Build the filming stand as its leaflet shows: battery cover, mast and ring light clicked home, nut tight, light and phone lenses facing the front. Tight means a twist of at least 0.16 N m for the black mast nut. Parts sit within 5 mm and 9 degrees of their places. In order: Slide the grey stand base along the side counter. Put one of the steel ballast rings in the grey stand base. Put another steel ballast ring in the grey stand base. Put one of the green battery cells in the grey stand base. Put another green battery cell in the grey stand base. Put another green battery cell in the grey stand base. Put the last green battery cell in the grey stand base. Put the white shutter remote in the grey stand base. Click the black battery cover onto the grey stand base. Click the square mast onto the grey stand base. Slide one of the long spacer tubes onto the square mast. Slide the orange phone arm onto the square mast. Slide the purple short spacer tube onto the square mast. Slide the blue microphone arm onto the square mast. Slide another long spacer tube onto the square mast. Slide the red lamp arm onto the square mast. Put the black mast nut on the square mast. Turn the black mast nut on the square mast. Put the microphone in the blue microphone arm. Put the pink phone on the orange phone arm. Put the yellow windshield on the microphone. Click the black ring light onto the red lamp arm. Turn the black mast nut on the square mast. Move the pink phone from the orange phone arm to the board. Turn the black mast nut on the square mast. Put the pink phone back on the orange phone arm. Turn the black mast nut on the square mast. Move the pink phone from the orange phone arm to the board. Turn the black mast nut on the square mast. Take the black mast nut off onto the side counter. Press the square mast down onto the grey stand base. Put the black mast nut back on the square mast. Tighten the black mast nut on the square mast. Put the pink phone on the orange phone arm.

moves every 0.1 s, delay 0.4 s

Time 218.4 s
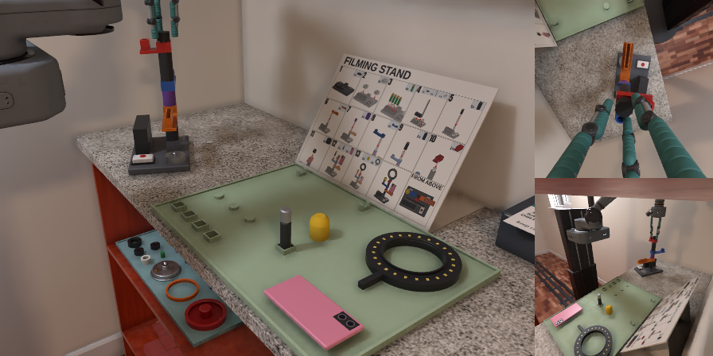C525 R435544552499600500475500403040e433458494

hold
hold
hold
hold
hold
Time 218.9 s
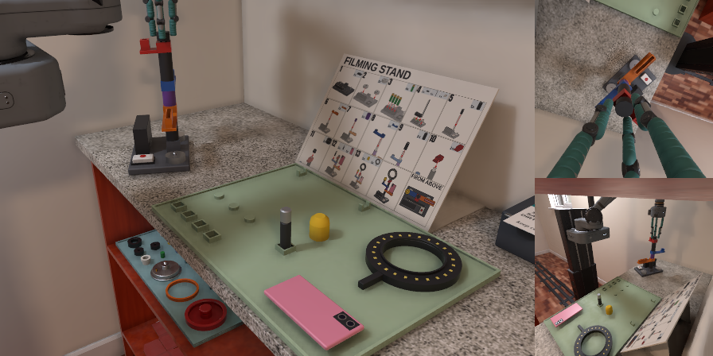C525 R435544552499600500514500401033e432457494

R500500500500504500500
R500500500500522500500
R500500500500542500500
R500500501500552500500
R500500501500554500500
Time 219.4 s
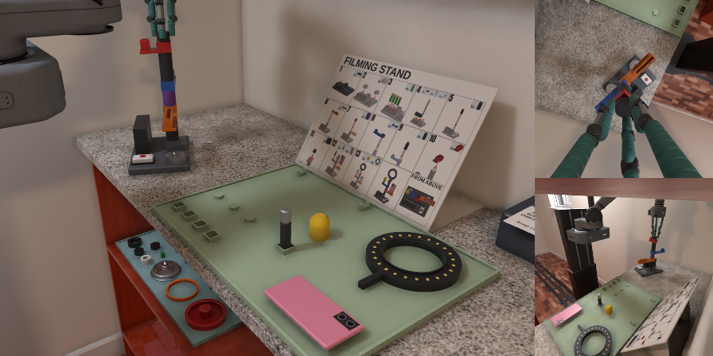C525 R435544551499600500507500400031e432457494

R500500500500554500500e501503499
R500500501500554500500
R500500501500554500500
R499500501500554500500
R499500501500554500500
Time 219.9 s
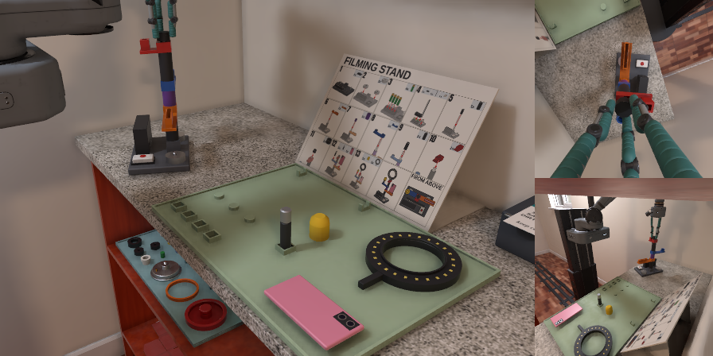C525 R435544551500600500428500430031e432457494

R500500501500554500500
R500500501500554500500
R500500501500554500500
R500500501501554500500e502505498
R500500501501554500500
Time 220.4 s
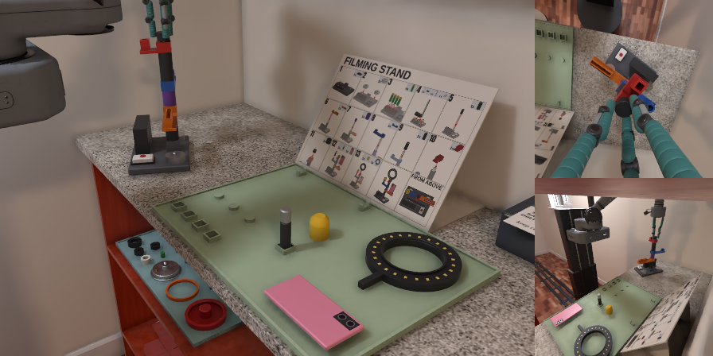C525 R435544551500600500403500524031e432458494

R500500501501554500500
R500501501500554500500
R500501501501554500500
R500501501501553500500
R500501501500554500500
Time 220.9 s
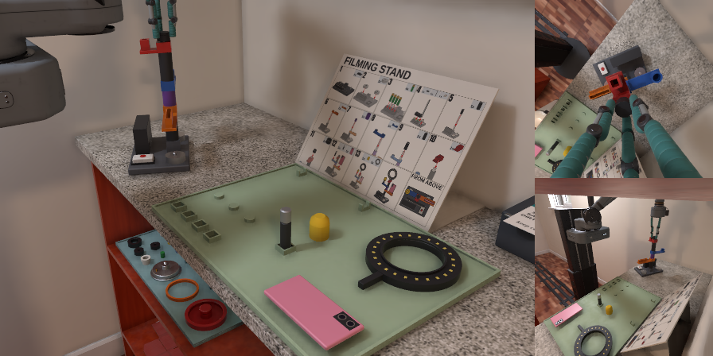C525 R435544551500600499469501595031e432459495

R500501501500554500500
R500501501501554500500
R500501501500554500500
R500501501500554500500
R500501501500550500500
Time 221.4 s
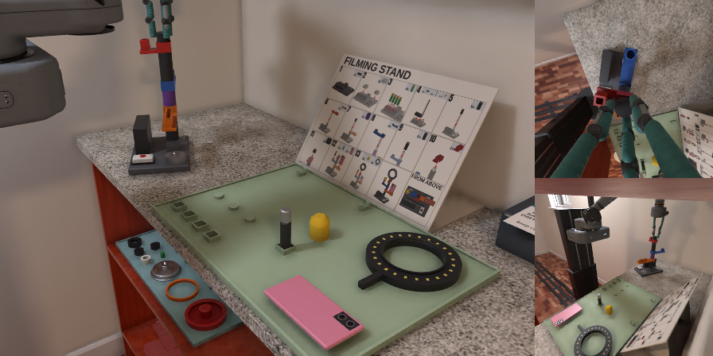C525 R435544552500600499564501577031e433460495

R500501501500531500500
R500501501500511500500
hold
hold
R500501501500500500510
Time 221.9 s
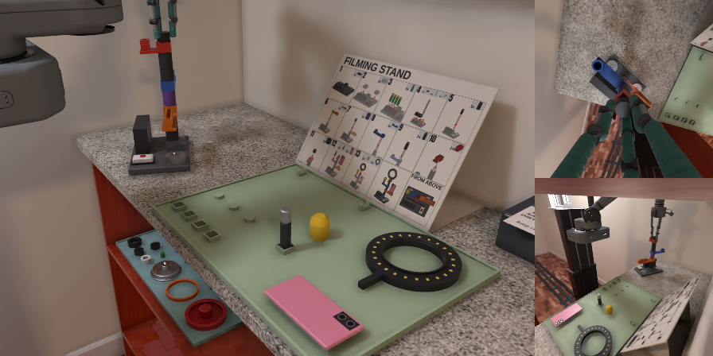C525 R435544552499600500600501500031e433460495

R500501501500500500509
hold
R500500500
hold
hold
R500500500500488500500
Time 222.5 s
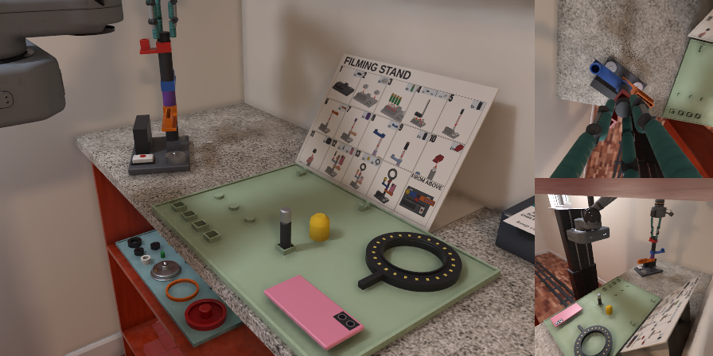C525 R435545552499600499600501499038e433460495

R500500500500467500500
R500500500500451500500
R500500500500446500500
R500500500500446500500e500502499
R500500500500446500500
